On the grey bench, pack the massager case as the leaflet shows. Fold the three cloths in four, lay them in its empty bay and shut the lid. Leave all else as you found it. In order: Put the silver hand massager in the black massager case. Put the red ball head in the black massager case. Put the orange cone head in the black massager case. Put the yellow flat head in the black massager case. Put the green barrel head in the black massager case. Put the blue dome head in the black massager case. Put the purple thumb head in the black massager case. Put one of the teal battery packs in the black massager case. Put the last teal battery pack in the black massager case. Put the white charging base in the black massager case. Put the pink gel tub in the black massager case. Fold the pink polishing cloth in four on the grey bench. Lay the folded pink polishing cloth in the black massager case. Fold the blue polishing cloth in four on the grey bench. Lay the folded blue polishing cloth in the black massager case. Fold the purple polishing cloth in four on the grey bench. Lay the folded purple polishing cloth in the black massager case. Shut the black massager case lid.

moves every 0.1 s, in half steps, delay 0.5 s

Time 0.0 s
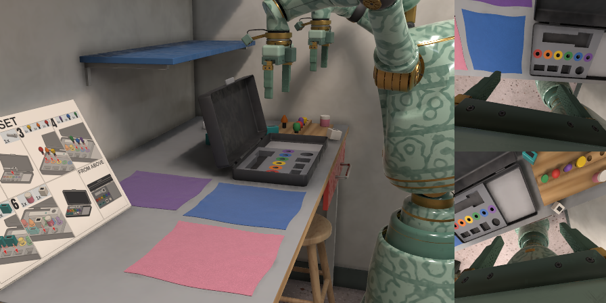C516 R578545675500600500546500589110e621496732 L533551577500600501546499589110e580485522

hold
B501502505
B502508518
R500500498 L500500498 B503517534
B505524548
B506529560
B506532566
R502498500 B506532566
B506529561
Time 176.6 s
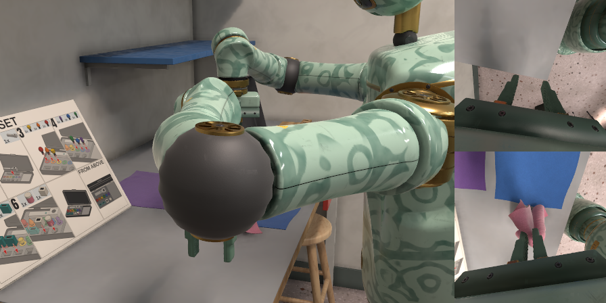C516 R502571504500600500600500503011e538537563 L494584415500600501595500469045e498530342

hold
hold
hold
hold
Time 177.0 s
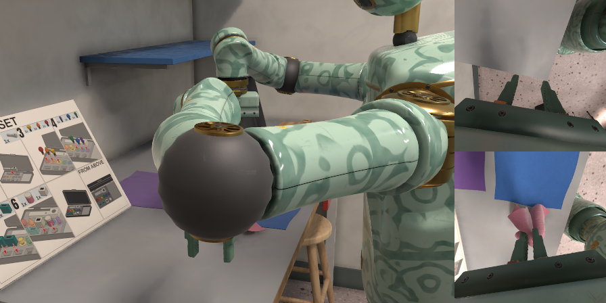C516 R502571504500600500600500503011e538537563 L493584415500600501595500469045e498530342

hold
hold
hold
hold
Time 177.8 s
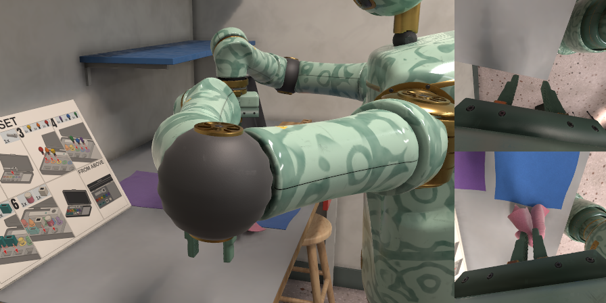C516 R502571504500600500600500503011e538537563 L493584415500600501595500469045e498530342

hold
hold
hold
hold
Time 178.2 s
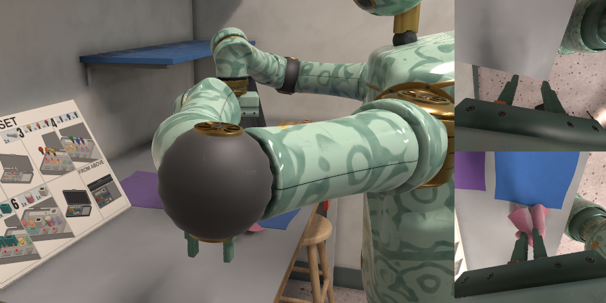C516 R502571504500600500600500503011e538537563 L493584415500600501595500469045e498530342

hold
hold
hold
R507488472500486500500
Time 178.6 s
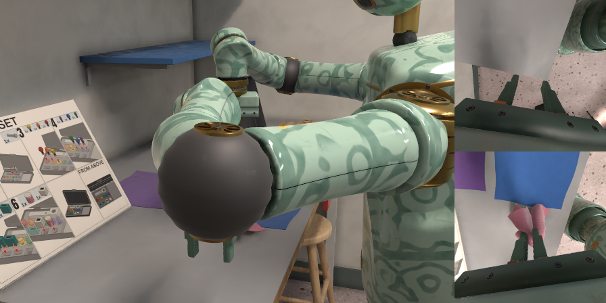C516 R502571504500600500600500503011e538537563 L493584415500600501595500469045e498530342

R509480443500472500500
R509478433500466500500
R507482435500466500500
R504488440500468500500
R500492441500466500500
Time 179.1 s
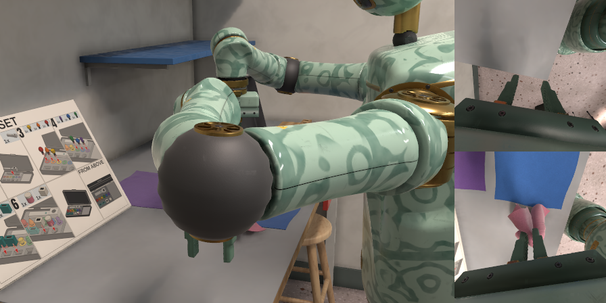C516 R502570502500600500600500507011e537536562 L493584415500600500595500469045e498530342

R498496441498466500500
R499500443498464500500
R495500446500466500500
R495502446500466500500
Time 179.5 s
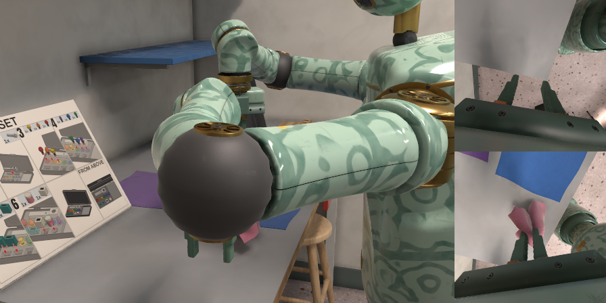C516 R504566488500600501595500532011e529531552 L493584415500600500595500469045e498530342

R494504448498464500500
R491504455498466502500
R495502473500480502500
R500502490500494500500
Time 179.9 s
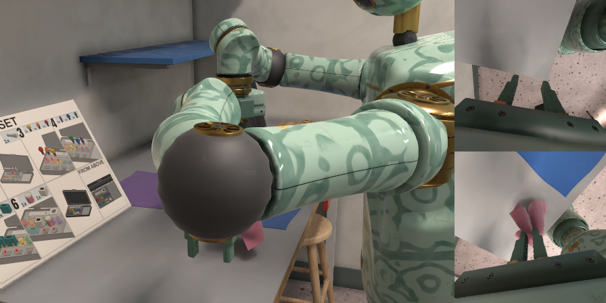C516 R503566475500600501583500556011e524529542 L493584415500600500595500469045e498530342

hold
hold
hold
hold
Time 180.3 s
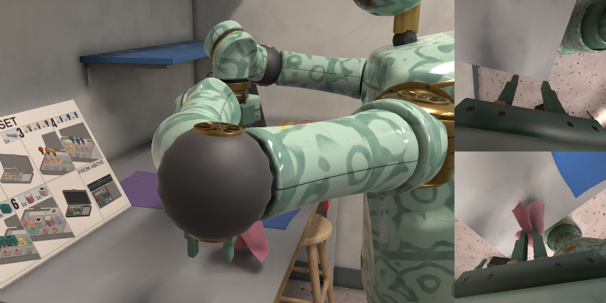C516 R501567466500600501569500573011e520527534 L493585414500600501595500469045e498530342

hold
hold
hold
hold
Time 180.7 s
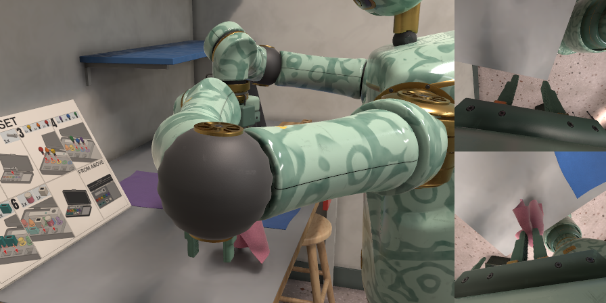C516 R501567466500600500569500573011e520527534 L493584415500600501595500469045e498530342

hold
hold
hold
hold
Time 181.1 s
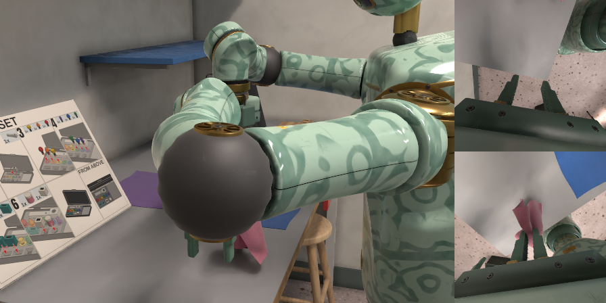C516 R501567466500600500569500573011e520527534 L493584415500600501595500469045e498530342

hold
hold
hold
hold
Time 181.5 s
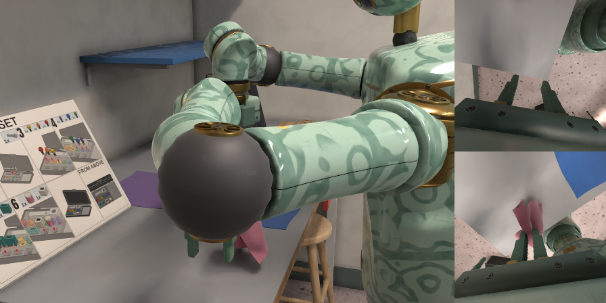C516 R501567466500600500569500573011e520527534 L493584415500600501595500469045e498530342

hold
hold
hold
hold
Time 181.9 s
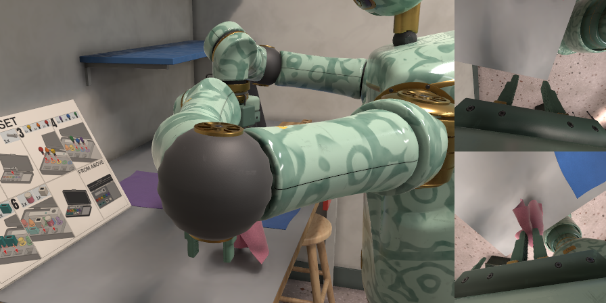C516 R501567466500600500569500573011e520527534 L493584415500600501595500469045e498530342

hold
hold
hold
hold
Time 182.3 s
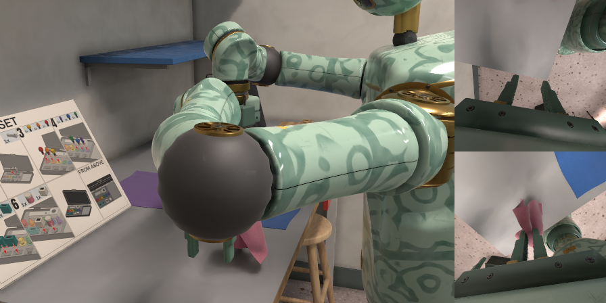C516 R501567466500600500569500573011e520527534 L493584415500600501595500469045e498530342

hold
R489516498500494502500
R476534495501488504500e495524493
R472538493499486504500
R472538493499486504500
R473536495499486504500
R471538496499484506500
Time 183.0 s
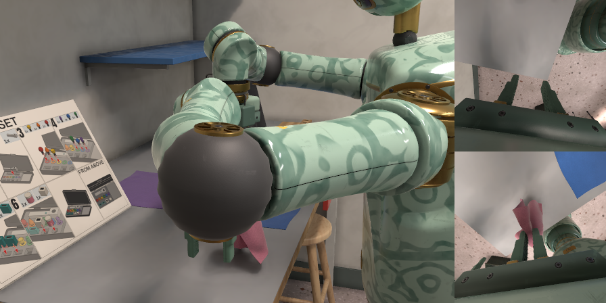C516 R501568466499600500568500573011e520528534 L493584415500600501595500469045e498530342

R469536496499486506500
R468534494499490506500
R468534494499490506500
R467534496499490506500
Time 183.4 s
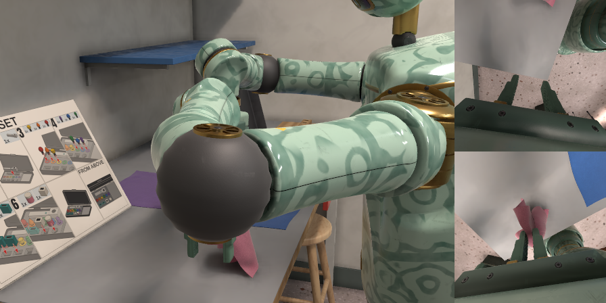C516 R495576465497600500560502580011e519533532 L493584415500600501595500469045e498530342

R465532497499490506500
R463532497499490506500
R463530497499490506500
R463530497498490509500e500526490
